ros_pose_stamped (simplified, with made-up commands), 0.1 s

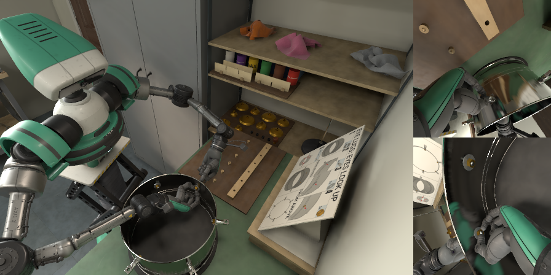R 470 -29 111, 24 97 -1, 55 -14 -82, 2, tips 17 34 106, 19 57 108, 7 44 63, -10 42 56, -22 41 51. L 481 10 115, -25 -97 0, -1 0 100, 0, tips 16 -38 124, 16 -53 125, 6 -45 63, -10 -43 56, -22 -42 51. Base. Camera 671 -489 833, -24 69 -68, 94 33 0
right_pose: {position: {x: 0.4699, y: -0.0292, z: 0.1106}, orientation: {x: -0.699, y: -0.129, z: -0.288, w: 0.642}}
right_gripper: {position: 0.0020}
right_thumb: {thumb_x: 0.0174, thumb_y: 0.0338, thumb_z: 0.1061}
right_index: {index_x: 0.0194, index_y: 0.0571, index_z: 0.1081}
right_middle: {middle_x: 0.0065, middle_y: 0.0445, middle_z: 0.0635}
right_ring: {ring_x: -0.0103, ring_y: 0.0417, ring_z: 0.0563}
right_little: {little_x: -0.0216, little_y: 0.0407, little_z: 0.0512}
left_pose: {position: {x: 0.4812, y: 0.0099, z: 0.1146}, orientation: {x: 0.701, y: -0.093, z: -0.084, w: 0.702}}
left_gripper: {position: 0.0000}
left_thumb: {thumb_x: 0.0161, thumb_y: -0.0382, thumb_z: 0.1236}
left_index: {index_x: 0.0165, index_y: -0.0527, index_z: 0.1252}
left_middle: {middle_x: 0.0065, middle_y: -0.0448, middle_z: 0.0627}
left_ring: {ring_x: -0.0105, ring_y: -0.0434, ring_z: 0.0555}
left_little: {little_x: -0.0221, little_y: -0.0422, little_z: 0.0507}
base: {forward: 0.0000, left: 0.0000, turn_left: 0.000}

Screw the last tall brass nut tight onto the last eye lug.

right_pose: {position: {x: 0.4698, y: -0.0283, z: 0.1113}, orientation: {x: -0.702, y: -0.109, z: -0.270, w: 0.650}}
right_gripper: {position: 0.0000}
right_thumb: {thumb_x: 0.0189, thumb_y: 0.0458, thumb_z: 0.0996}
right_index: {index_x: 0.0214, index_y: 0.0436, index_z: 0.0996}
right_middle: {middle_x: 0.0065, middle_y: 0.0446, middle_z: 0.0635}
right_ring: {ring_x: -0.0102, ring_y: 0.0426, ring_z: 0.0564}
right_little: {little_x: -0.0214, little_y: 0.0412, little_z: 0.0512}
left_pose: {position: {x: 0.4809, y: 0.0107, z: 0.1150}, orientation: {x: 0.700, y: -0.093, z: -0.084, w: 0.703}}
left_thumb: {thumb_x: 0.0155, thumb_y: -0.0516, thumb_z: 0.1187}
left_index: {index_x: 0.0186, index_y: -0.0405, index_z: 0.1208}
left_middle: {middle_x: 0.0065, middle_y: -0.0446, middle_z: 0.0623}
left_ring: {ring_x: -0.0107, ring_y: -0.0429, ring_z: 0.0557}
left_little: {little_x: -0.0217, little_y: -0.0421, little_z: 0.0507}
base: {forward: 0.0000, left: 0.0001, turn_left: 0.000}
